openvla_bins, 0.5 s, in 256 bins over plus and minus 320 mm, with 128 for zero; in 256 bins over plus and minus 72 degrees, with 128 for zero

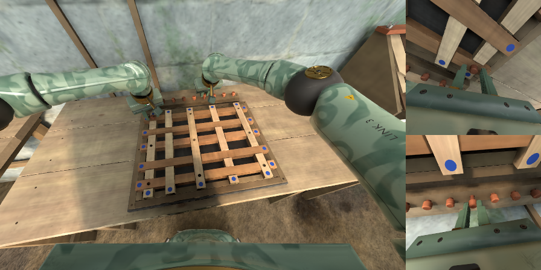R 7 -201 654, -16 13 98, -94 27 -19, 17. L -215 -83 571, -12 40 91, -87 39 -28, 31. Base. Head 0 54. Camera 453, 0 -59 -81

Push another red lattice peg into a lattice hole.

134 120 112 128 132 134 1 128 123 124 128 128 128 73 128 128 128 128 128
